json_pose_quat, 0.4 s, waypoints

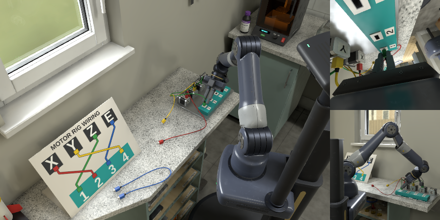R 289 -348 68, 26 60 -75, -91 40 0, 11. Base. Camera 223 851 1180, 16 -69 -71, -97 -23 0
{"arm": {"position": [0.289, -0.348, 0.068], "rotation": [0.294, -0.510, 0.785, 0.193], "gripper": 0.011}, "base": [0.000, 0.000, 0.000]}

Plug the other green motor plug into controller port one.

{"arm": {"position": [0.288, -0.347, 0.053], "rotation": [0.284, -0.511, 0.788, 0.189], "gripper": 0.000}}
